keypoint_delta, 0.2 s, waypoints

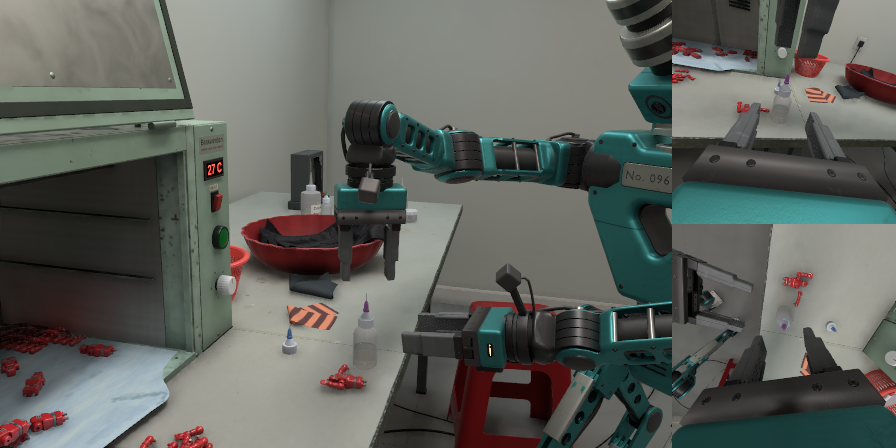R 49 251 785, 0 100 0, -99 0 -11, 53. L 123 331 751, -89 15 43, 43 0 90, 64. Camera 1150, 0 23 97, 100 -1 0

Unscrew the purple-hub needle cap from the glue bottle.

R500513500485500495515500505 L487506506498505492505505507
